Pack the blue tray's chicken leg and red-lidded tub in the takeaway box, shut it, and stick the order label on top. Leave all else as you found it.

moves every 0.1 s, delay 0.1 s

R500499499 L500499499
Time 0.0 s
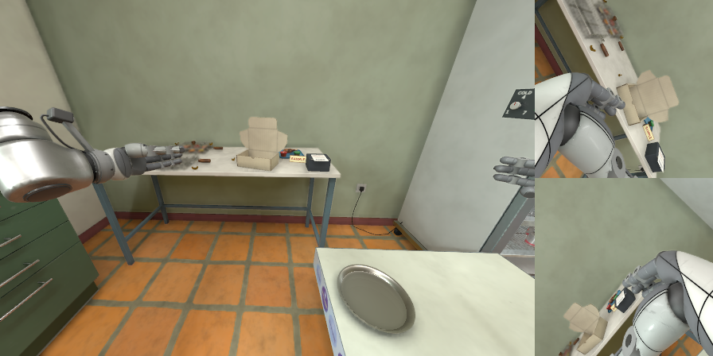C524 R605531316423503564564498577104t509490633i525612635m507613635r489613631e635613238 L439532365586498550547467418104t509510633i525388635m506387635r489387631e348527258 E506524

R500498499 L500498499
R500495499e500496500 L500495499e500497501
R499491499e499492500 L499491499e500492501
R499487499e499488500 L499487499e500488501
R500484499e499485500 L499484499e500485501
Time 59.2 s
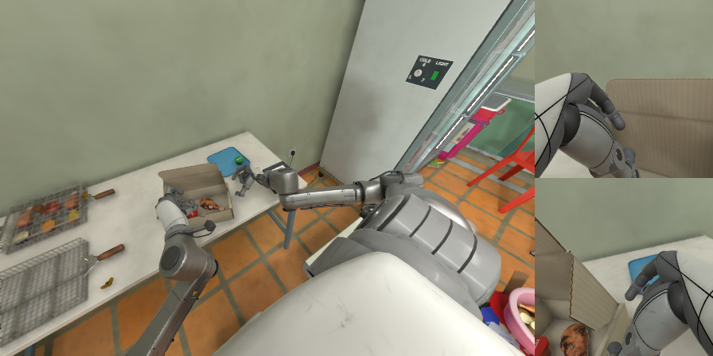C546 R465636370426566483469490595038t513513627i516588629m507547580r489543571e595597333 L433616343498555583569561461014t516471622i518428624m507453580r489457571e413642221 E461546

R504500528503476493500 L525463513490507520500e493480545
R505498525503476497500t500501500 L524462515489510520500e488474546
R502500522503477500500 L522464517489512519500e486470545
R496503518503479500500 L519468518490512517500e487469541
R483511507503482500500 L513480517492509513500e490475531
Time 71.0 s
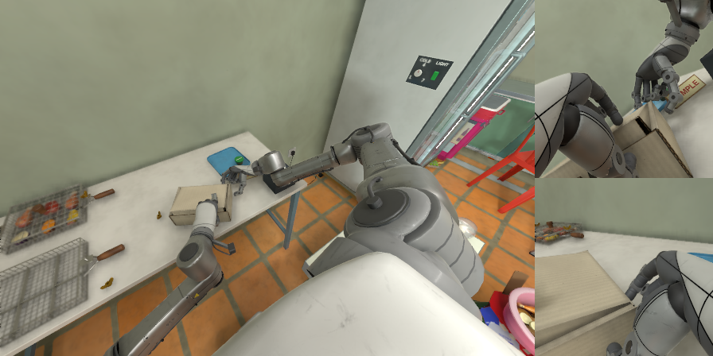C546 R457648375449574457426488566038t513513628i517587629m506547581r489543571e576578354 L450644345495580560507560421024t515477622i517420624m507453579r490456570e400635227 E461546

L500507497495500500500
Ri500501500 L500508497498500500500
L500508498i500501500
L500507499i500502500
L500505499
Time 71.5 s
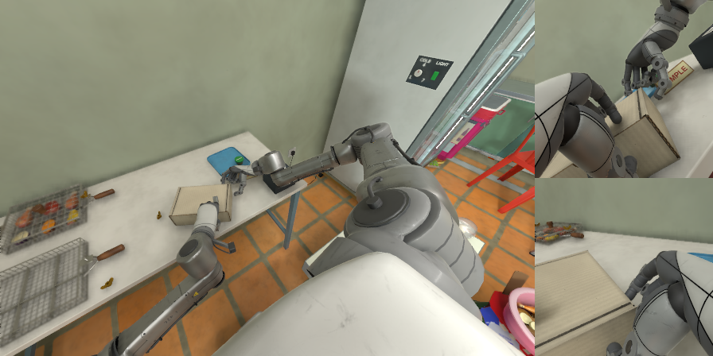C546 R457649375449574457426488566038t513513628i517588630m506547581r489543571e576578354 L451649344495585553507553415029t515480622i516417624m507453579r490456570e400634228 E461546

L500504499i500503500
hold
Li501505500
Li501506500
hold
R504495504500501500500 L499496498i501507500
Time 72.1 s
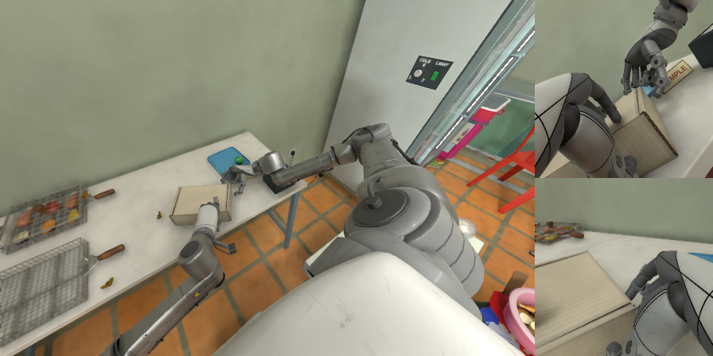C546 R457649376449574457426488566038t513513628i516588630m506547581r489543571e576578355 L451649344495584554507554416029t515480622i516416623m507453579r490456570e400634228 E461546

R509491509 L498488497500500499500
R518487510503504499500 L495476499504501497500i500506500e489494501
R527486507507507499500t500501499i500499499 L489467502508503495500i500502500m500500501r500500501
R534490498510510499500t501504495i500496495 L483469506512505491500t500497500i500503500
R539494489512513497500t502508494i500493494 L478477511514506487500t501496500i501505500
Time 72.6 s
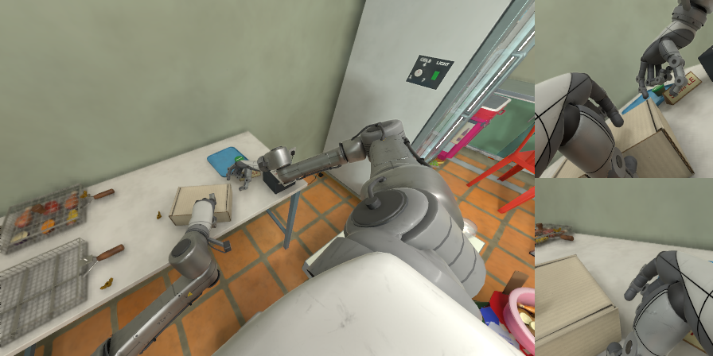C546 R465644380447577463430486570038t513513628i517588630m506547581r489543571e584575351 L448640344500582558508558419026t515480622i517423623m507453579r490456571e396632227 E461546

R545496486514516496500t502510496i500491496 L474484515512509485500t501496500
R550497487516516496500t500500502i500499500m500500499 L472488518509514486500t501496500i501504500
R553496490515513498500t499494503i500501499 L470491521502520490500t500496500i500504500
R555495493515509502500t499497499i500499499 L466491524496524494500t501496500i500504500
R556494493514506505500t500502497 L459491528488522492500t501496500i500504500
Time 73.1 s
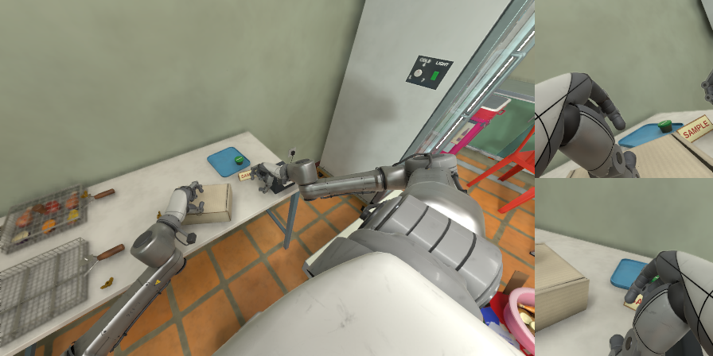C546 R489642376448585498448470580030t514518625i517582625m506547580r489543571e608586327 L436631355532569565506567426017t516474622i518429623m507453580r490456571e385626225 E461546

R558493492514503506500t501505497i500495500m500500501 L452493530481517487500t501496500i501504500
R558494493515502507500t501505499 L453494529478511486500t501496500i501504500e470406553
R556497495516502507500i500498500 L458497527478506488500t500496500i500504500e492421553
R545503499514502505500 L473502522481503493500t501496500i500504500e507445547
R528509504510501503500t500502500 L489507516486502497500t500496500i500504500
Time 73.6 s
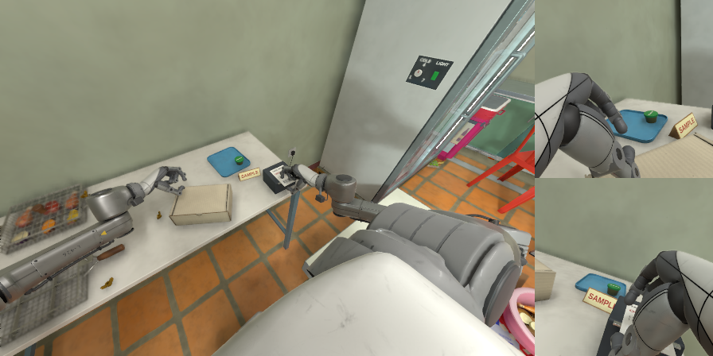C546 R519638373440577524457444571023t515522622i517577624m506547580r489543571e621602283 L416630369562573529494541409008t517468622i519435623m507453580r490456571e366582250 E461546

R512513507506501502500t500501500i500497499m500500499 L502512510491501499500t501496500i501505500
R501513508503500501500t500499500i500499500m500501500 L509512505496500500500t501496500i501505500
R498507505t500501500i500501500 L508508500t501496500i501505500
R499501501i500501500 Lt500496501i500505500
Lt501496501
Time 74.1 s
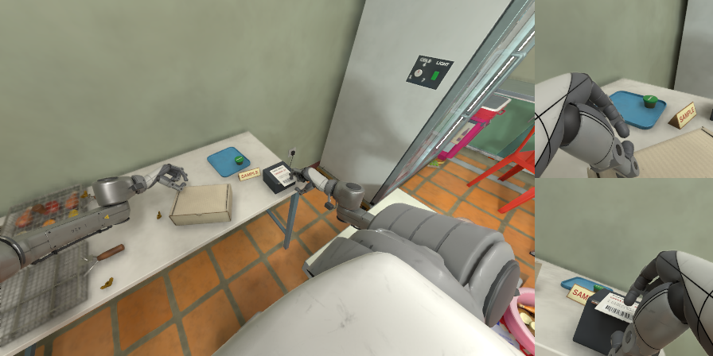C546 R526643377439572533459436565022t515523622i517576623m506547580r489543571e615614273 L416635374565574517494527404000t518462622i520442624m507453580r490456571e372575261 E461546

L500499498500500500500t501496501
Lt501495500
Lt500498499i500502499
Lt501496498i501504498m500500499r500500498
R499500500 Lm500500497r500500497
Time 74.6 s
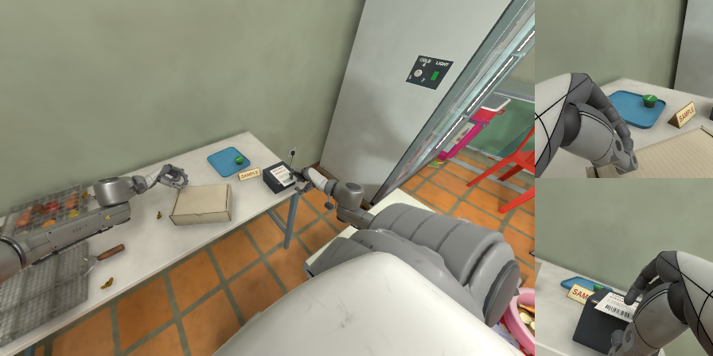C546 R526643377439572533460436565021t515524622i517577623m506547580r489543571e615614274 L416635374565574517494527404000t518457623i519444624m507453580r490456571e372575261 E461546

R496502503 Lm500500496r500500497
R493503507 Lr500500497
R491503510 Lm500500497r500499497
R492503511t500503500i500498500 L500499499
R493501511t501505500i501496500 Lm500500498
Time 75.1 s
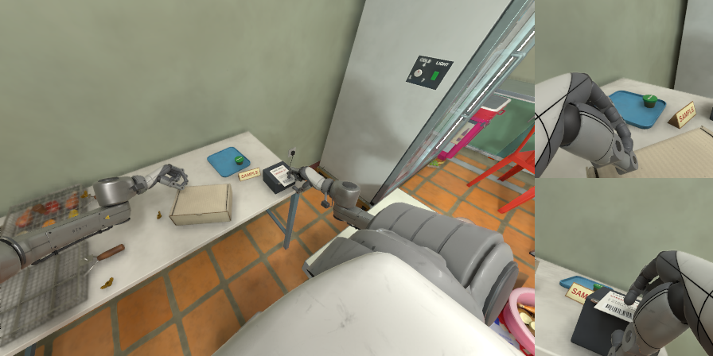C546 R524645380439572533460436565021t515524622i517577623m506547580r489543571e613616277 L416635374565574517494527404000t518457622i520445624m507453576r490456567e372575261 E461546

R494499508 Lt500497499i500502498
R496498504t501505500i500496500
R498497501t501504500i500496500
Rt501504500i500496500
R500496499t501504500i501496500 Li501502499
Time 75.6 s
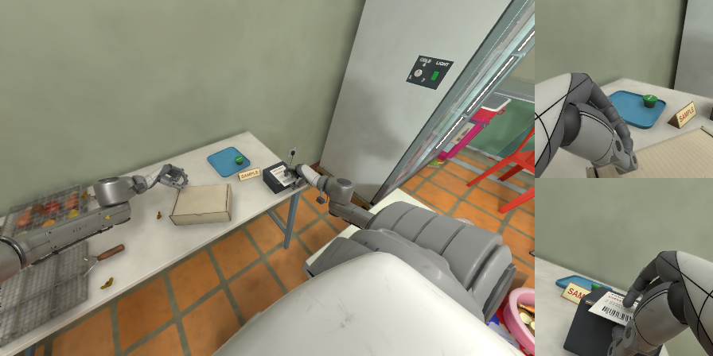C546 R521645384439572533460436565013t516531622i518572623m506547580r489543571e611617282 L416635374565574517494527404000t518457622i520445623m507453574r489455566e372575261 E461546

R500496498t501504500i501495500 Lt501498499
Rt501504500
R501498497t501504500i500495500
R501497497t501504500i500495500
R501497498t501504500
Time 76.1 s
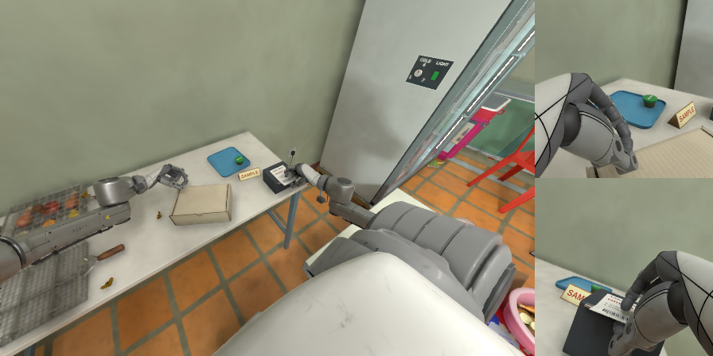C546 R522644384439572533460436565004t517537622i519566624m506547580r489543571e612616282 L416635374565574517494527404000t518457622i520444623m507453574r489455566e372575261 E461546

R501498498t500504500i500495500
R501499497t500504500i500495500
R501499497t500504500i500495500 Li500502499
Rt501505500i500499500
R500497498t500502499i500497498
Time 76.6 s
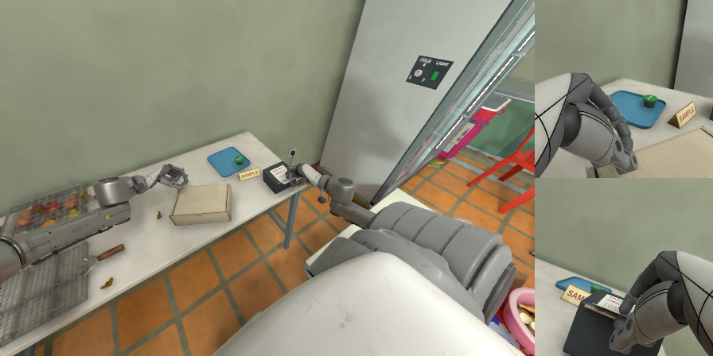C546 R522644383439572533460436565000t518542623i519561625m506547580r489543571e612616281 L416635374565574517494527404000t518457622i520444623m507453574r489455566e372575261 E461546

R500494498t500504498i501494497m500500498r500501499
R499489498501501500500t501506497i502491496m500500496r500500497
R500485498502501501500t501506497i502491496
R501482498504500502500t500507498m500500497r500500497
R500479498505500504500t500506498i500495498m500500497r500500497
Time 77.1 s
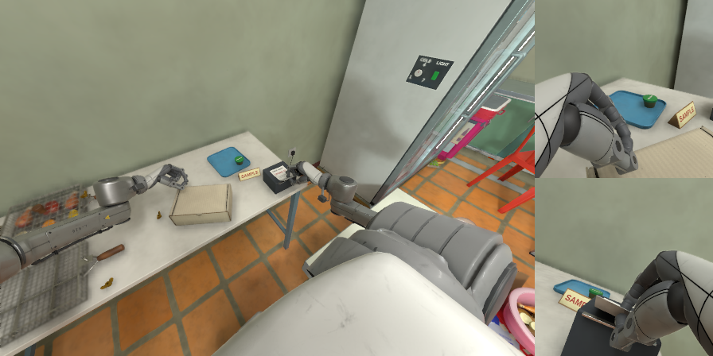C546 R522640383439571534460435565000t519544622i520558623m506547577r489543569e614614281 L416635374565574517494527404000t518457622i520444623m507453574r489455566e372575261 E461546

R500477499506500504500t500504499i500497499m500500497r500500497
R500473499506500504500t500502499i500498499m500500497r500500497
R500471498506500504500t500501500m500500497r500501497
R500472498505500503500 Lt500499499
R500476498504500502500r500502499
